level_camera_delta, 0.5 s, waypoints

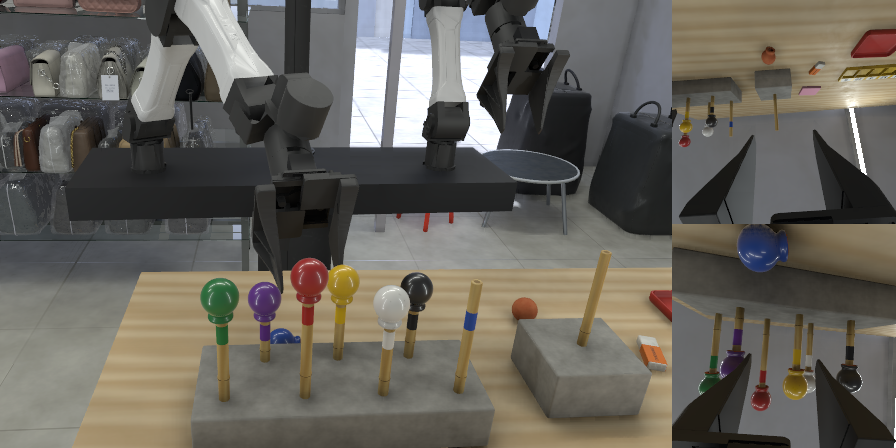R -13 337 586, 24 44 -87, 97 -2 26, 65. L 293 217 877, 12 59 -80, 99 0 15, 58. Camera 1252, 2 41 91, 100 -5 0

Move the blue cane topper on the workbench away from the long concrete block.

R481515506529510505500 L500500500500500500500
